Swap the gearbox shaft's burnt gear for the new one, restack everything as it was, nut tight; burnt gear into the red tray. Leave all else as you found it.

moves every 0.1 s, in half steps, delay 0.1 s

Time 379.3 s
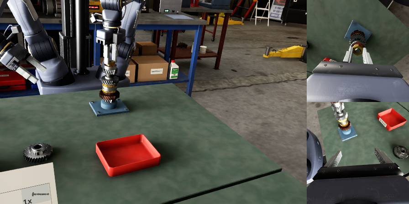C526 R406598492576564509512500401105e354524556 L465589520500600500543500590029e479524597

L499500503500388500500
L499500503498384501500
L499500503498384501500
L499500503500384500500
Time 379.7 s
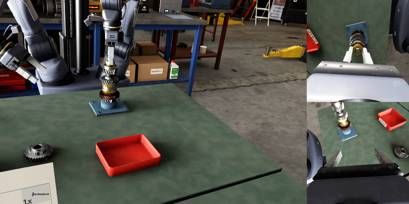C526 R406598492576564509512500401105e354524556 L465589520500600500462500592029e474523598

L498500501500394500514
L500500500498434501500
hold
L500500500500496500500
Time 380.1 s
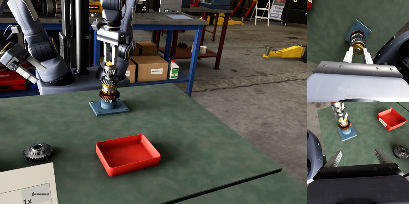C526 R406598492576564509512500401105e354524556 L465589520500600500416500554029e471523598

hold
hold
R500498504
hold
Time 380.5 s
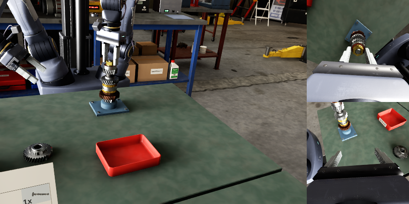C526 R406598492576564509512500401105e354524556 L464589520500600500415500553043e471523598

hold
hold
L500498504500550500500
L500498504500598500500
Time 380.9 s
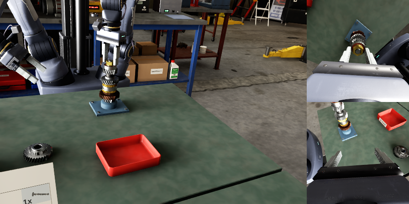C526 R406598492576564509512500401105e354524556 L464589520500600500423500564043e471523598

L501498502500618500500
L501498502500618500500
L501498502498620501500
L501498502498618501500
